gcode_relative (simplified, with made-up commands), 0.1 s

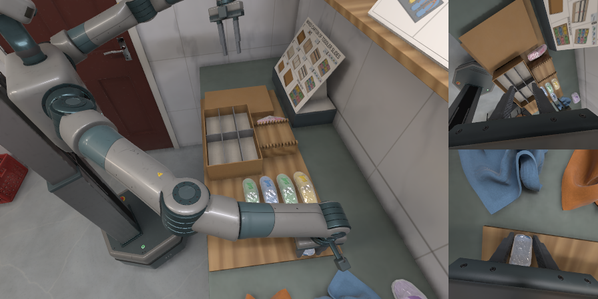R 459 -850 848, 0 0 -100, -87 50 0, 51. L 694 -164 1189, -14 -37 -92, 61 -77 21, 48. Base. Camera 169 -900 1631, 33 56 -76, 81 -58 -8

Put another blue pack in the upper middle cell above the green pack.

T1 G91 G1 X-0.4 Y0.3 Z0.0 A0.0 B0.0 C0.0 S46.4
